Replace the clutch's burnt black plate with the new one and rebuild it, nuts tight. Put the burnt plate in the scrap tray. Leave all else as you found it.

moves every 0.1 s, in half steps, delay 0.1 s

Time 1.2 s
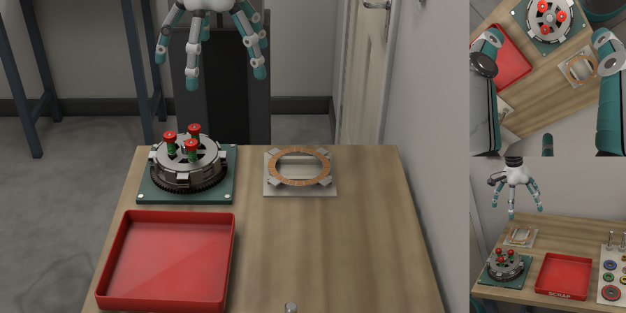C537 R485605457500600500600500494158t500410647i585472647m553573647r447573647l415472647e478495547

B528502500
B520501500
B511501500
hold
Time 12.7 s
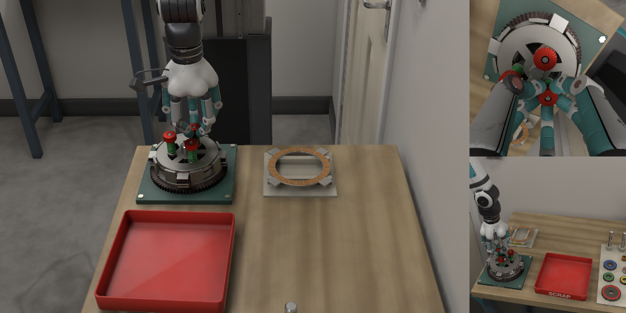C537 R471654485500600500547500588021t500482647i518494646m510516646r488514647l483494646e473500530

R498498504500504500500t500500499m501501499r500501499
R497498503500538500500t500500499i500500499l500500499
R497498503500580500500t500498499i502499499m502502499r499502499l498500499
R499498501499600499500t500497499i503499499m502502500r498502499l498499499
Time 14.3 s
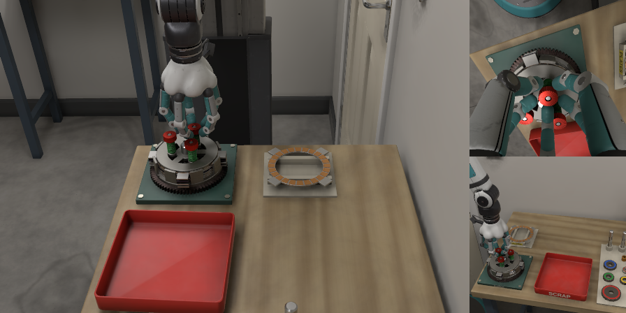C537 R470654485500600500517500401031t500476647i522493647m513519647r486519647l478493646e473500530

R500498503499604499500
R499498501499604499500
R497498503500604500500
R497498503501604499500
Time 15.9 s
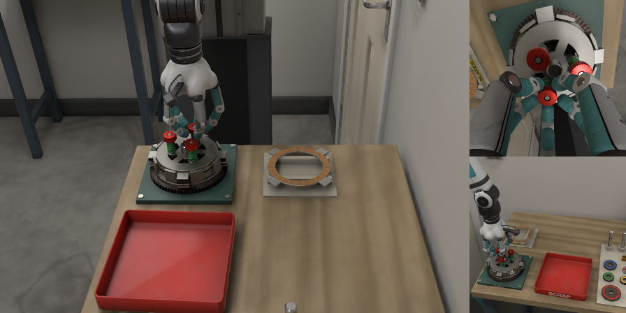C537 R471654485500600500463500593024t500480647i520494647m512516647r488516647l481494647e473500530

Rt500501499i499500499m499498499r501499499l501500499
Rt500507496i491503495m494491494r506491494l510503495
Rt500513492i483505489m489484488r511485488l517506489
Rt500517490i478507486m486481486r514482486l522507486
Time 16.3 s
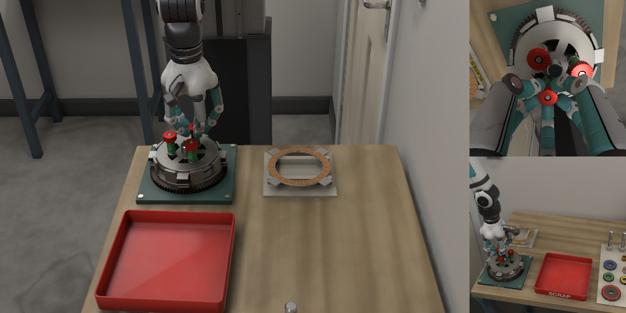C537 R471654485500600500462500593021t500481647i518494646m511515647r489515646l482494646e473500530

Rl521507487
R499496501497472500500r513483487
R497496503497430500500
R499498501500404500500
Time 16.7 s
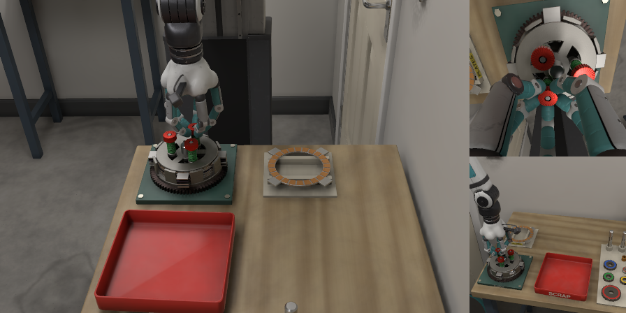C537 R471654485500600499441501580020t500482646i517494646m510514646r490514646l483494646e472500530

R499498501500398500500
R499496501500396500500
R499496501500396500500
R500498503500396500500
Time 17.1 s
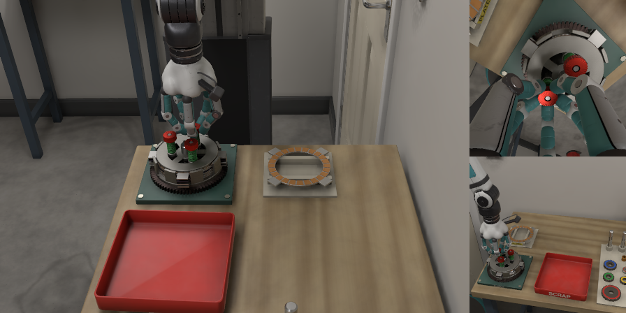C537 R470654485500600500401500515020t500482646i517494646m510515646r490514646l483494646e473500530

R500498503499396499500
R500498503499396499500
R500498503500396500500
R500498503500396500500
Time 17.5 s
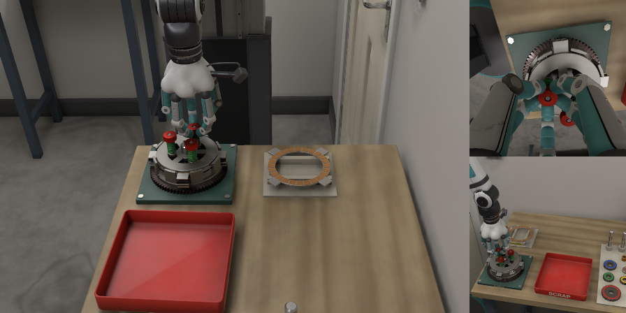C537 R470654485500600500420500440020t500482646i517495646m510515646r490514646l483494646e472500530

R500498503500396500500
R500498503500396500500
R500498503500396500500
R498498504500396500500t500515492i480505488l520508487
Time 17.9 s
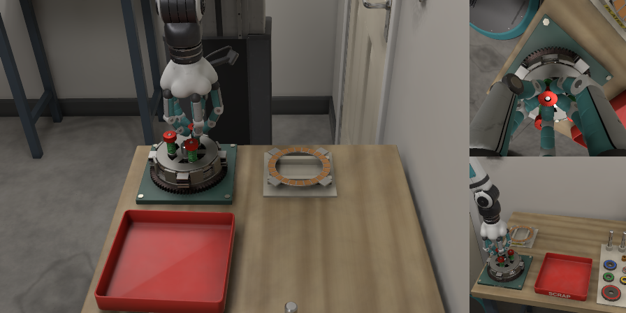C537 R470654485500600500477500403020t500482646i517495646m510515646r489514646l483494646e473500530

R498498504500396500500
R500498503500396500500
R498498504500396500500
R498498504500398500500
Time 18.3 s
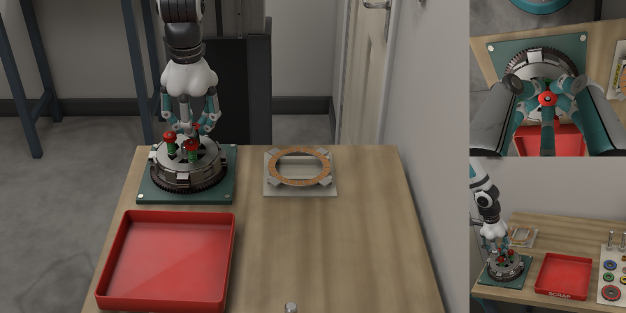C537 R471654485500600500554500416020t500482646i517494646m510515646r490514646l483495646e473500530

R498498504500398500500
R498498504500396500500
R498498504500396500500
R498498504500396500500
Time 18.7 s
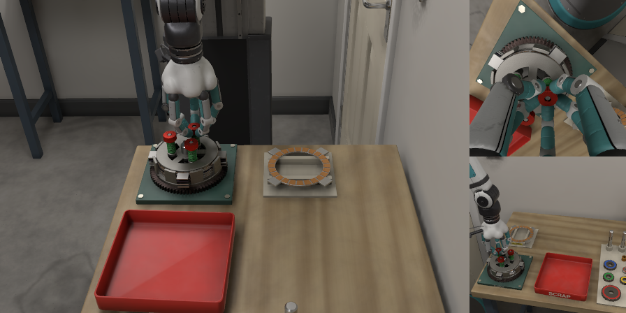C537 R471654485500600500599500488020t500482646i517494646m510515646r490514646l483495646e472500530

R498498504500396500500
R498498504500396500500
R498498504500396500500
R497498503500396500500
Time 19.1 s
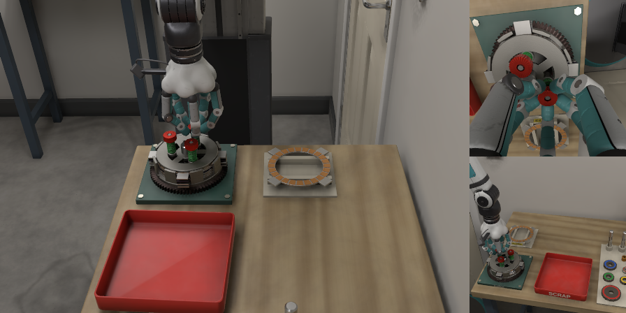C537 R471654485500600500578500563020t500482646i517494646m510514646r490514646l483495646e472500530

R497498503500412500500t500509495i487504493m492489493r508489493l513505493
R497498503500452500500t500502499i498501499m498498499r501498499l502501499
Rt500499500i501500500m500501500r500501500l499500500
R497498503500498500500r500501500
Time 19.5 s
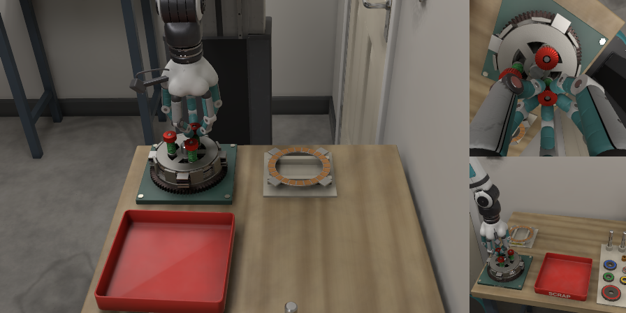C537 R471654485500600500546500589023t500481647i518494646m511516647r488515646l481494647e472500530

R500498503500516500500t500499500i501499500m501500500
R500498503500558500500m501500499r500500499l500500499
R497498503500590500500t500498499i502499499m502502499r499502499l498499499
R497498503500602500500t500498499
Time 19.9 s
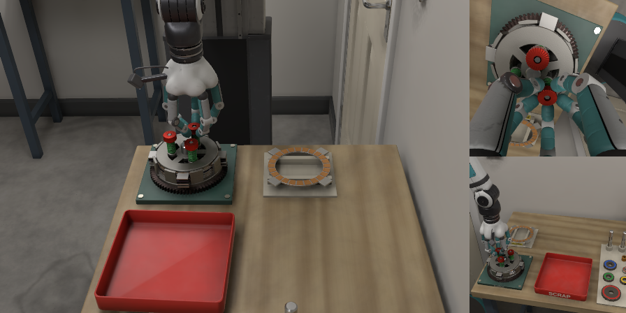C537 R471654485500600500570500572024t500479647i520493646m512516646r488516646l480494646e473500530

R499498501500604500500i501500500
R499498501500604500500
R499500501500604500500m500501501l500500501
R499500501500604500500t500500501i501500501m501501501r499501501l499500501
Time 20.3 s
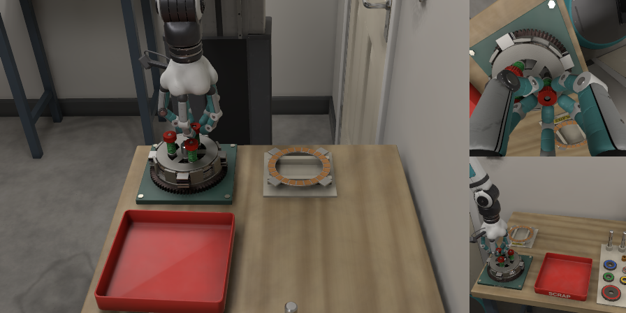C537 R470654485500600500600500491029t500477646i521493646m513518646r487518646l479493646e472500530

R499498501500604500500
R499498501500604500500
R500498503500604500500i501500500
R499498501500604500500t500499500
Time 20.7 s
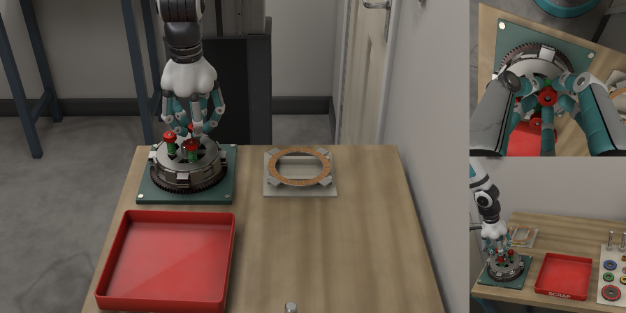C537 R471654485500600500563500423030t500477647i522493647m514519646r487519646l478493646e473500530

R499498501500604500500
R497498503500604500500
R497498503500604500500
R499498501499604499500
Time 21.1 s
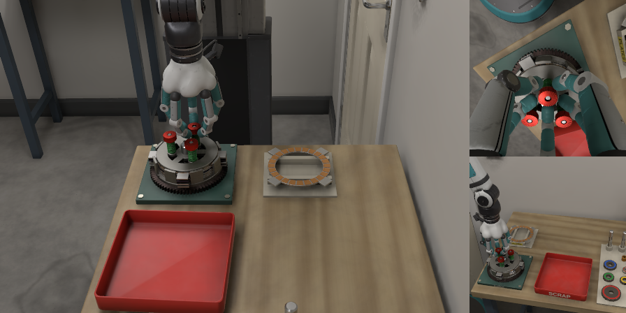C537 R470654485500600500499500400031t500476647i522493647m514519646r487519647l478493646e473500530

R499500501499604499500
R500500503500604500500
R500498503500604500500
R499498501500604500500
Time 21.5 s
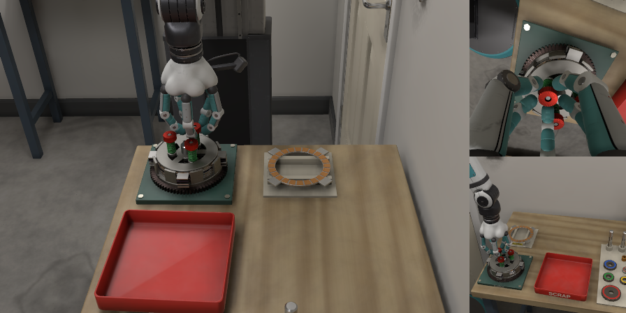C537 R471654485500600500428500431031t500476647i522493647m514519646r487519647l478493646e473500530

R497498503500604500500
R497498503500604500500
R499498501499604499500
R499498501499604499500
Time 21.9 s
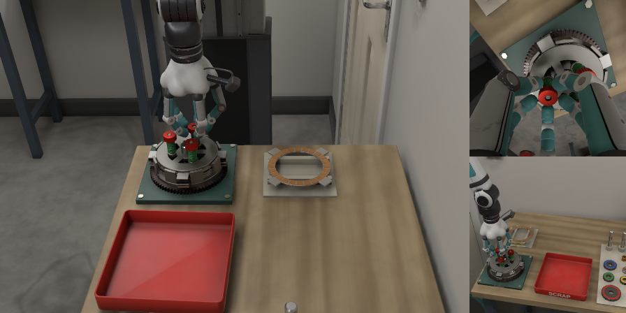C537 R471654485500600500401500513031t500476647i522493647m514519646r487519647l478493646e473500530

R500498503500604500500
R500498503500604500500
R499500501500604500500
R497500503500596500500t500502500i498500500m499499500r501499500l501500500
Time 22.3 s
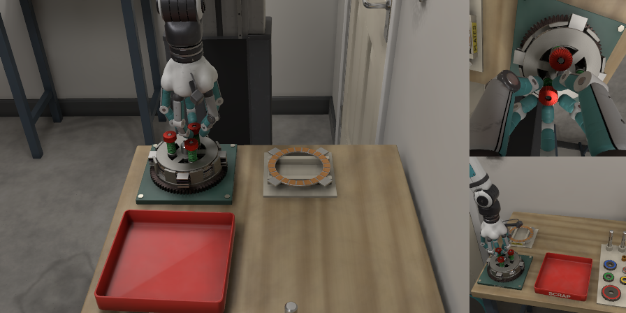C537 R471654485500600500440500580031t500476647i522493647m514519646r487519647l478493646e473500530

R497498503500560500500t500505500i495501500m497496500r503496500l504501500
Rt500505500
Rt500505500i495502500m497496500r503496500l505501500
Rt500500499i495502500m497496500r503496500l502501500
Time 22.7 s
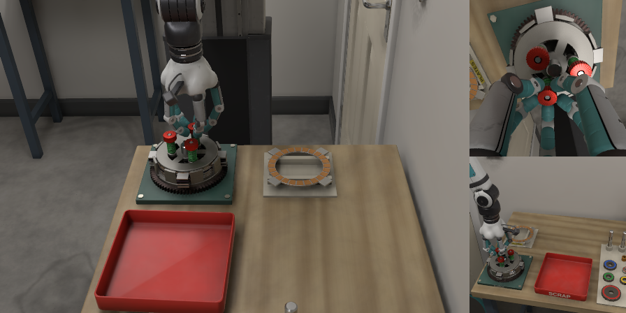C537 R470654485500600500463500593024t500480647i519493647m512516647r489516647l481494647e473500530

Rt500504498i496502498m498497498r502496498l504501498
Rt500510495i488504493m493490493r507489493l512504493
Rt500516492i480506487m488484487r512483487l520506488
Rt500517490i478507485m487482486r514482485l522507486
R500498503500492500500t500516491r513482486
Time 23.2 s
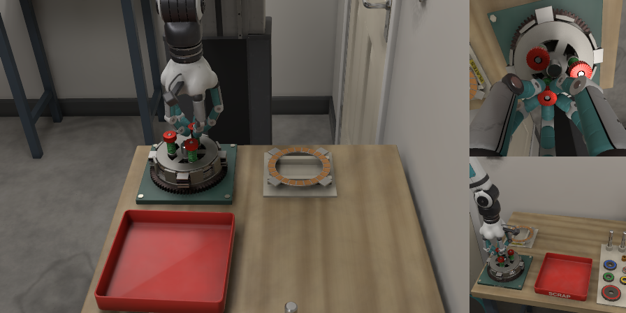C537 R470654485500600500463500593020t500481646i517494646m510514646r490514646l482495646e473500530

R500498503500456500500m488483487
R500498503500416500500l521506487
R500498503500398500500
R500498503500396500500
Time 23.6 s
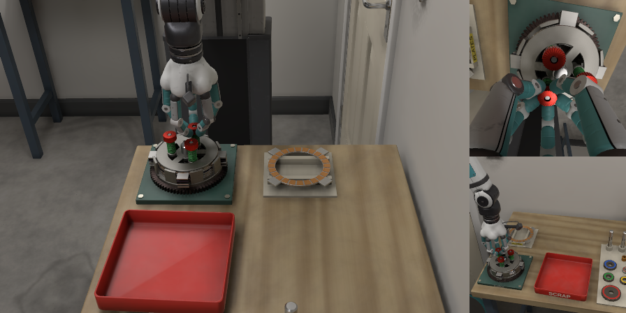C537 R470654485500600500427500569020t500482646i517495646m510514646r490514646l483495646e473500530

R500498503500396500500
R500498503500396500500
R500498503500396500500
R500498503500396500500
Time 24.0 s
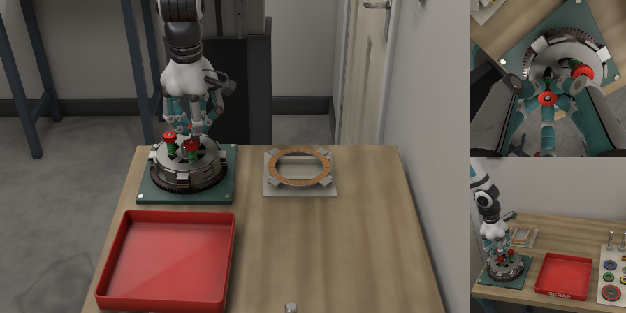C537 R470654485500600500401500486020t500482646i517495646m510514646r490514646l483495646e473500530

R498498504500396500500
R498498504500396500500
R498498504500398500500
R498498504500398500500
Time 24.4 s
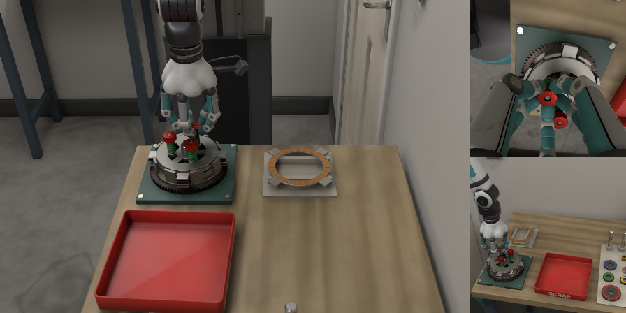C537 R470654485500600499432500426020t500482646i517495646m510514646r490514646l482495646e473500530

R498498504500396500500
R498498504500396500500i479505486l521505487
R498498504500396500500
R498498504500396500500
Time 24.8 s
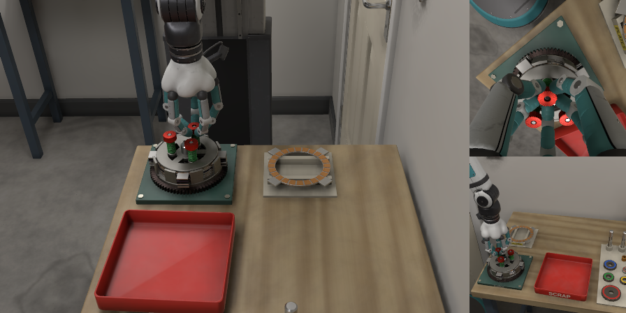C537 R471654485500600499505499400020t500482646i517495646m510514646r490514646l482495646e473500530

R498498504500396500500
R498498504500396500500
R497498503500396500500
R497498503500396500500
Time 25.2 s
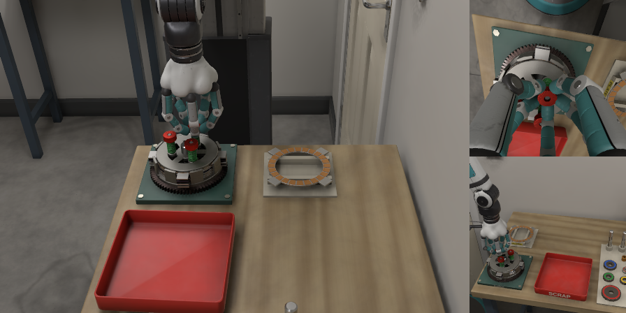C537 R471654485500600500574500433020t500482646i517495646m510514646r490514646l482495646e472500530

R497498503500396500500
R497498503500396500500
R497498503500396500500
R497498503500396500500
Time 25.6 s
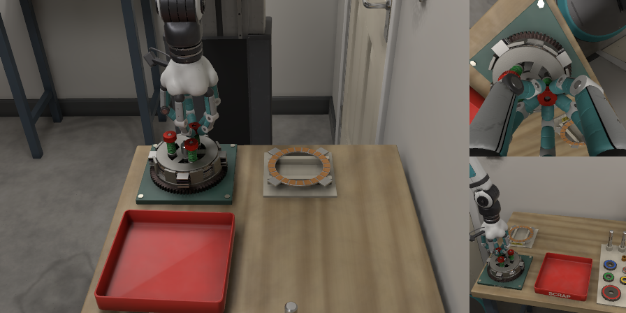C537 R471654485500600500599500516020t500482646i517495646m510514646r490514646l482495646e472500530

R497498503500396500500
R499498501499396499500
R499498501499398499500t500514493i481504489m489484490r512483488l520504489
R499498501499428501500t500507497i491502496m495493496r506492495l509502496
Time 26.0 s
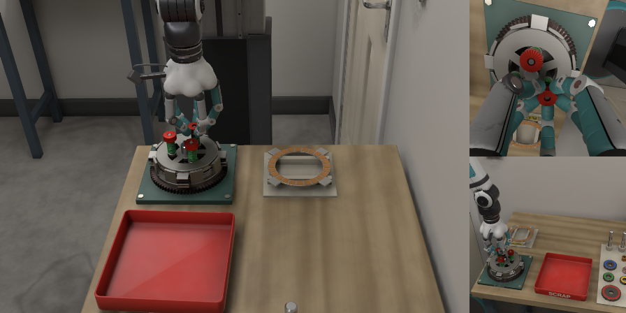C537 R471654485501600500566500575020t500482646i517494646m510514646r490514646l482495646e472500530

R499498501499468501500t500500499i500501500m499500500r500500501l500501500
R499498501500492500500t500499500i500500499m500501500r500501500l499500500
Ri500500499r500501499
R499498501500532500500t500499500i500500499m500500499r500500499l499500499
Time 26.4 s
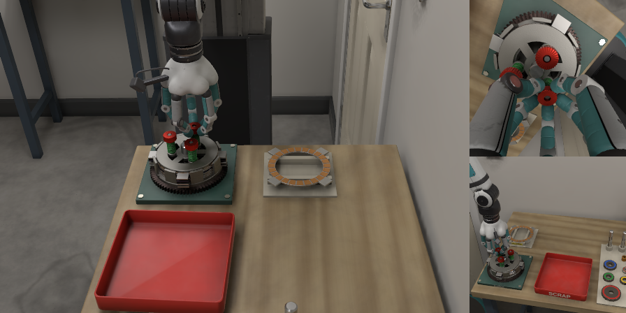C537 R471654485500600500546500589024t500480647i519494646m511516647r489516647l481494647e473500530

R499498501500574500500t500498499i501499499m501501499r499501499l498500499
R498498504500598500500i502499500m501502499r498501500l498499500
R497498503500604500500i502499500m501502499r498502500l498499500
R499498501499604499500t500499500m501501500r499501500l499499500
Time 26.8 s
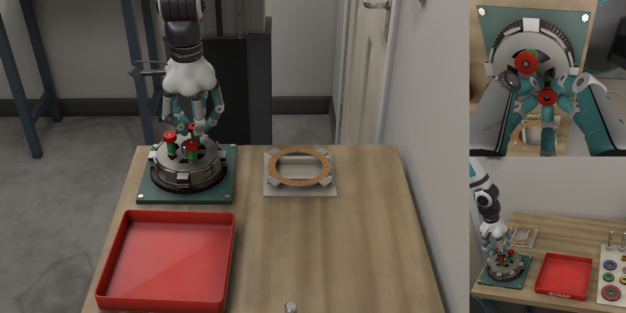C537 R470653485500600500591500541027t500478646i520493646m512517646r487517646l479494646e473500530

R499500501499604499500r499501500
R500500503500604500500t500499501i501500500m501501501
R500498503501604499500
R499498501501604499500l499500501
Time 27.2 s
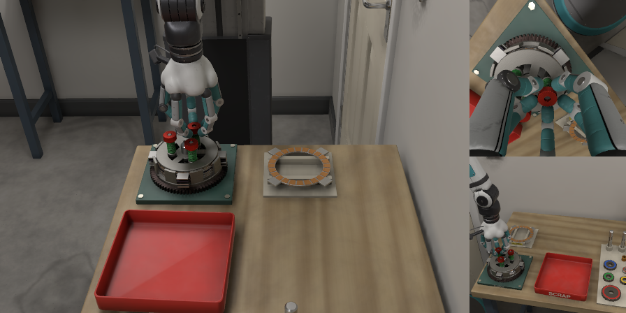C537 R471654485500600500593500464030t500477647i521493646m513518646r487518646l478493646e473500530

R497498503500604500500r500501500
R497498503500604500500
R499498501500604500500
R499498501500604500500
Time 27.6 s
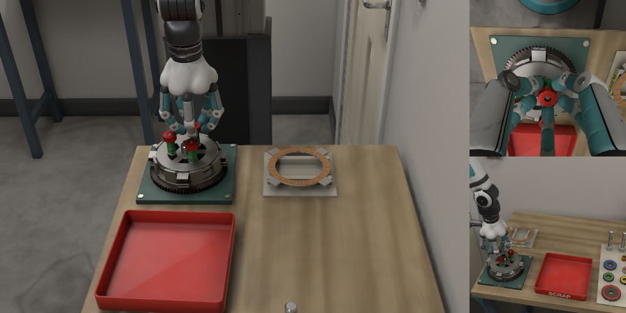C537 R470654485500600500539500408030t500477647i522493646m513518646r487519646l477493647e472500530

R499498501500604500500
R499498501500604500500
R500500503500604500500
R500500503499604499500
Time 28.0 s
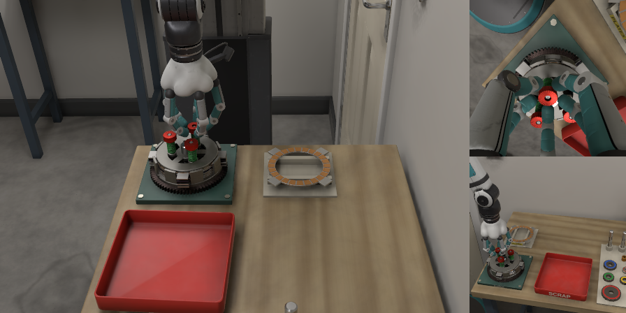C537 R471654485500600500462500407030t500477647i522493646m513518646r487519646l477493647e473500530

R497498503499604499500
R497498503500604500500
R499498501501604499500
R499498501500604500500
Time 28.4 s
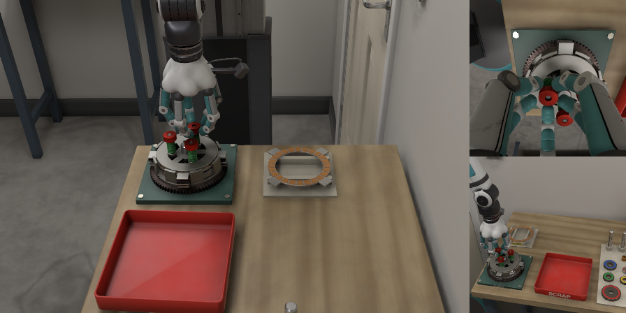C537 R471654485500600500407500462030t500477647i522493646m513518646r487519646l477493647e473500530

R497498503500604500500
R500498503500604500500
R499498501500604500500
R499500501500604500500
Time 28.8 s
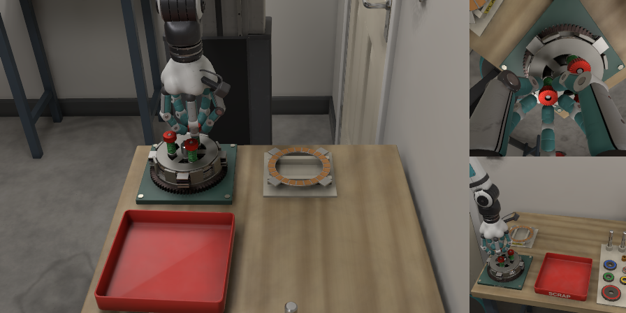C537 R471653485500600500408500540030t500477647i522493646m513518646r487519646l477493647e473500530

R499500501499604499500
R499498501500604500500
R498498504500584500500t500504500i498501501m499498501r501498501l504501500
R500498503500540500500t500505500i496501501m498496501r502496501l505501500
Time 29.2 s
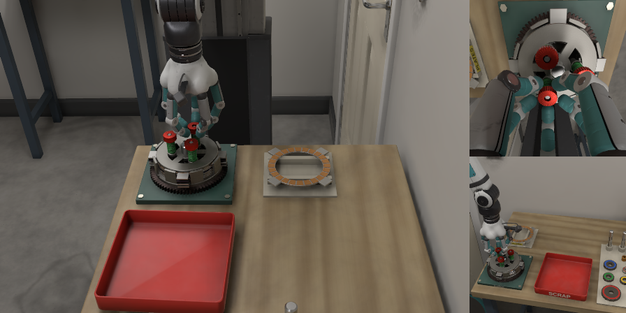C537 R471654485500600500459500591030t500477647i522493646m513518647r487519647l478493647e472500530

R499498501t500505500m497496500r503496500l506501500
Rt500501500i494502500m496495500r504495500l506502500
Ri499500499m499499499r504495499l506502499
Rt500504498i494502497m497495497r503496497l505502497
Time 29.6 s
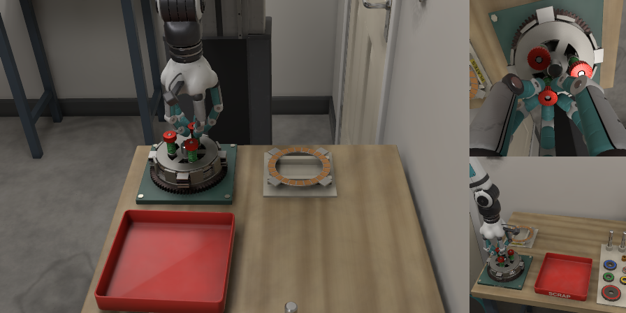C537 R471653485500600500462500593023t500480647i519494648m511516648r489516648l482494648e473500530

Rt500511495i486504492m492488492r508489492l513504492
Rt500514493i482506490m489485490r510487490l517506489
Rl516505490
R497498503500480500500l516505490
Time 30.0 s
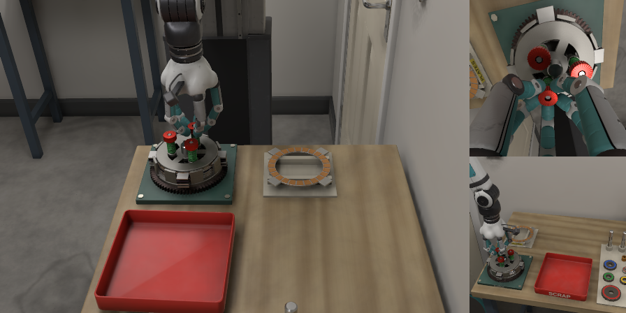C537 R471654485500600500462500593020t500482647i518494647m511515647r490514647l483495647e473500530

R497498503500440500500i482505490m490485490r510486490
R497498503500408500500t500513493i481505489m489484489r511485490l518506489
R499498501499398499500t500515491i479506487m488482487r512484487l520507487
R499498501499396499500t500516491i477506486m487480486r514483487l522508486
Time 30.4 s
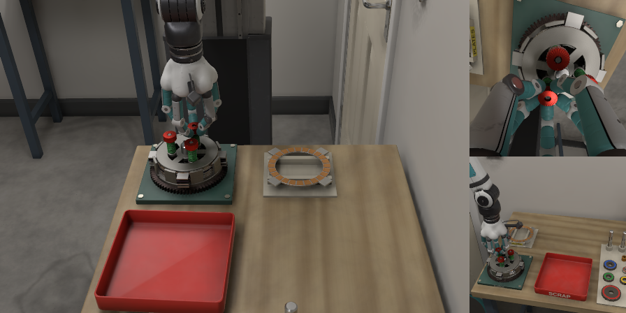C537 R471654485500600500422500563020t500482647i518495647m510515647r489514646l483494646e473500530

R499498501500396500500m488480486r514483486
R499496501500396500500r514483487
R499496501500396500500
R499498501499396499500
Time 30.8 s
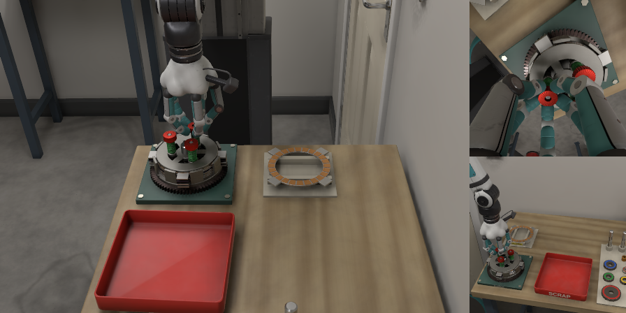C537 R470654485500600500402500479020t500482646i518494647m510515647r490514646l483494646e473500530

R500498503499396499500
R500498503500396500500
R500498503500396500500
R500498503500396500500
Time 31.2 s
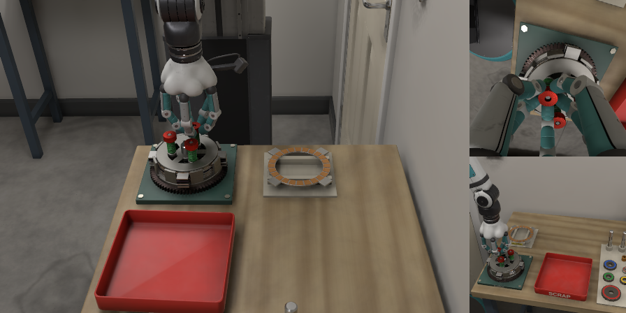C537 R470654485500600500446500416020t500482646i518495647m510515647r490514646l483495646e472500530

R500498503500396500500
R500498503500396500500
R500498503500396500500
R500498503500396500500
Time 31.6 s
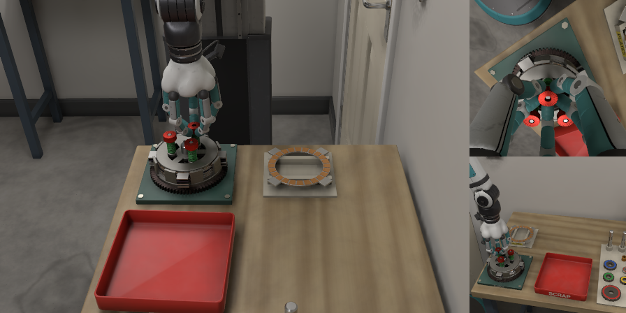C537 R470654485500600500513500401020t500482646i518495647m510515647r490514646l483495646e472500530

R498498504500396500500
R498498504500396500500
R498498504500396500500
R498498504500396500500
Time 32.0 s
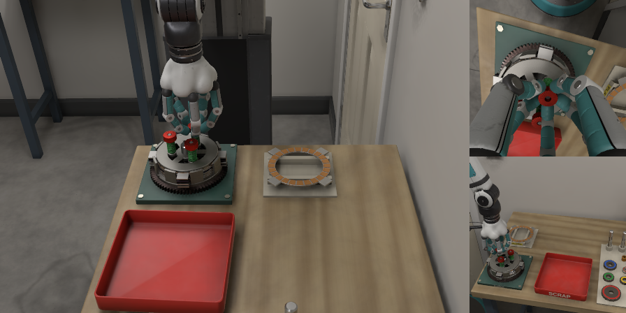C537 R470654485500600500585500448020t500482646i518495647m510515647r490514646l483495646e473500530

R498498504500396500500
R498498504500396500500
R498498504499398499500
R498498504499398499500m489479486
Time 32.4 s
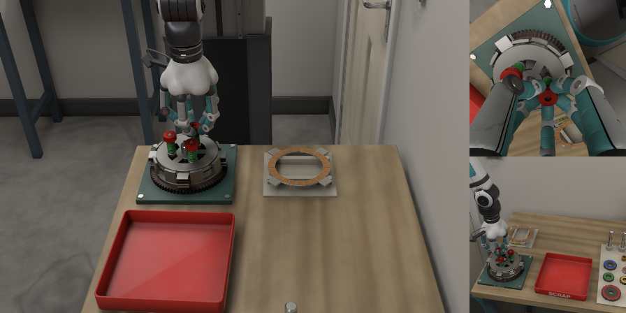C537 R471654485500600500599500515020t500482646i518494647m510515647r490514646l483495646e473500530

R498498504500396500500
R498498504500394500500
R498498504500406500500t500511494i483504491m492485491r510488491l516505491
R498498504500444500500t500503499i495501498m497496498r503496498l505502498
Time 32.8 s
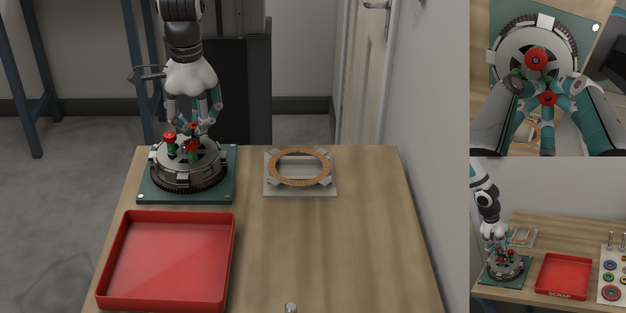C537 R471654485500600500554500584020t500482646i518494647m511514647r490514646l483495646e473500530

Rt500499500i501500500m500501500r499500500l499500500
R497498503500496500500r500501500
R497498503500508500500t500500499m501501499r500501499
R497498503500548500500t500500499i501500499r500501499l500500499
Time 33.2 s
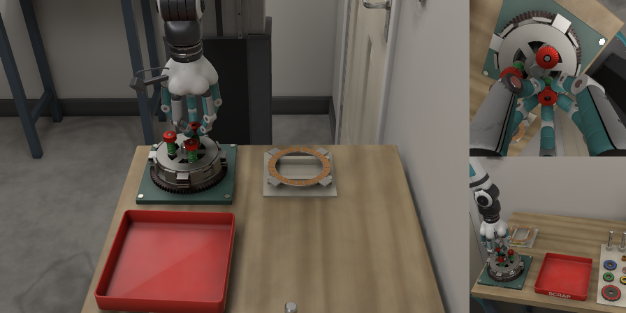C537 R471653485500600500548500588024t500480647i519494647m511516647r488516647l481494647e473499530

R497498503500588500500t500497499i503499499m502502499r499502499l498499499
R499498501500602500500t500497500m502503500r498503500l497499499
R499498501500604500500t500497500i503499500l498499499
R499498501500604500500t500499500
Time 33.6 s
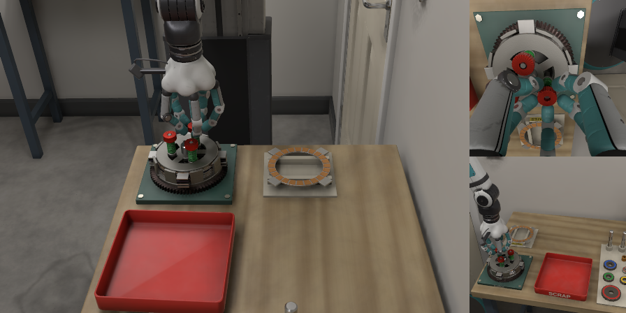C537 R470653485500600500590500543029t500477646i522493646m513518646r487518646l479493646e473499530

R499498501500604500500l499499500
R499498501500604500500
R499498501500604500500
R500500503500604500500
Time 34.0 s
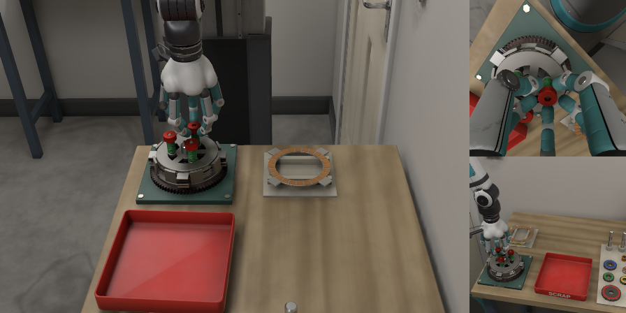C537 R470653485500600500594500466031t500477646i523493646m514519646r486519646l478492646e473499531

R500500503500604500500
R499498501500604500500
R499498501500604500500
R497498503499604499500
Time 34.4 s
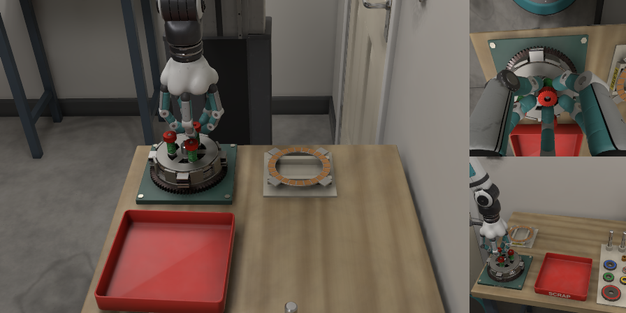C537 R471653485500600500532500405031t500477646i523493646m514519646r486519646l478492646e473499530

R497498503499604499500
R499498501500604500500
R499498501500604500500
R499500501500604500500
